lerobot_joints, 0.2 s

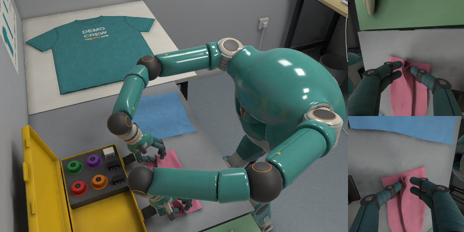R joints 117 42 -74 70 -65 103 65, 513 -61 809, -46 7 -88, -87 14 47, 17, tips 0 -18 145, 12 16 146, -12 16 146. L joints 128 48 -98 66 -56 102 34, 537 156 810, -47 6 -88, 87 -12 -47, 17, tips 0 18 145, 12 -16 146, -12 -16 146. Torso joints 310. Base. Camera 790 581 1689, -34 -63 -70, -88 48 0
{"right_j1.pos": 117.2, "right_j2.pos": 42.4, "right_j3.pos": -74.1, "right_j4.pos": 69.8, "right_j5.pos": -64.5, "right_j6.pos": 103.0, "right_j7.pos": 65.0, "right_grip.pos": 13, "right_thumb_x.pos": 0.0, "right_thumb_y.pos": -18.1, "right_thumb_z.pos": 144.9, "right_index_x.pos": 11.5, "right_index_y.pos": 16.0, "right_index_z.pos": 146.0, "right_middle_x.pos": -11.5, "right_middle_y.pos": 15.9, "right_middle_z.pos": 146.1, "left_j1.pos": 128.0, "left_j2.pos": 48.3, "left_j3.pos": -98.2, "left_j4.pos": 65.9, "left_j5.pos": -56.0, "left_j6.pos": 101.7, "left_j7.pos": 33.9, "left_grip.pos": 14, "left_thumb_x.pos": 0.0, "left_thumb_y.pos": 18.3, "left_thumb_z.pos": 145.2, "left_index_x.pos": 11.5, "left_index_y.pos": -15.7, "left_index_z.pos": 146.1, "left_middle_x.pos": -11.5, "left_middle_y.pos": -16.1, "left_middle_z.pos": 145.9, "t1.pos": 310.1, "forward.pos": 0.0, "left.pos": 0.0, "turn_left.pos": 0.0}

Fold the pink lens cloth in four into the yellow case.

{"right_j1.pos": 117.8, "right_j2.pos": 43.9, "right_j3.pos": -74.3, "right_j4.pos": 73.6, "right_j5.pos": -67.1, "right_j6.pos": 100.6, "right_j7.pos": 66.7, "right_grip.pos": 21, "right_thumb_x.pos": 0.0, "right_thumb_y.pos": -23.4, "right_thumb_z.pos": 145.9, "right_index_x.pos": 11.5, "right_index_y.pos": 21.0, "right_index_z.pos": 147.0, "right_middle_x.pos": -11.5, "right_middle_y.pos": 20.9, "right_middle_z.pos": 147.1, "left_j1.pos": 128.8, "left_j2.pos": 50.6, "left_j3.pos": -97.9, "left_j4.pos": 70.3, "left_j5.pos": -58.0, "left_j6.pos": 97.8, "left_j7.pos": 35.7, "left_grip.pos": 22, "left_thumb_x.pos": 0.0, "left_thumb_y.pos": 22.8, "left_thumb_z.pos": 145.8, "left_index_x.pos": 11.5, "left_index_y.pos": -22.3, "left_index_z.pos": 146.3, "left_middle_x.pos": -11.5, "left_middle_y.pos": -21.9, "left_middle_z.pos": 146.4, "t1.pos": 310.1, "forward.pos": 0.0, "left.pos": 0.0, "turn_left.pos": 0.0}
